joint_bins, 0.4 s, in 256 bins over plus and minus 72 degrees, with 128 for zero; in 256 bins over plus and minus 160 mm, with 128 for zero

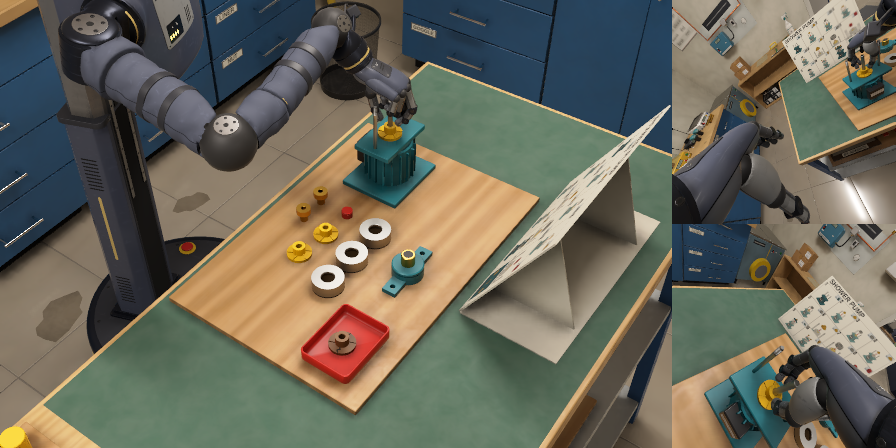R joints 80 25 -78 104 48 -87 70, 562 -30 168, 0 0 -100, 100 9 0, 23, tips 14 27 124, 24 65 125, 6 65 125, -10 43 56, -22 42 51. L joints 85 87 -48 130 93 -88 34, 392 328 331, 0 0 -100, -99 17 0, 96, tips 15 12 123, 21 -106 124, 4 -106 125, -13 -107 122, -28 -104 102. Torso joints 725. Base. Camera 908 -1399 1261, -23 68 -70, 96 29 -3

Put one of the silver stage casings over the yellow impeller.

139 128 136 127 140 120 123 89 129 126 128 128 131 128 129 131 128 128 127 134 128 126 133 127 129 127 129 127 130 128 255 128 128 128 128 128 128 128 128 128 128 128 128 128 128 128 132 128 128 128
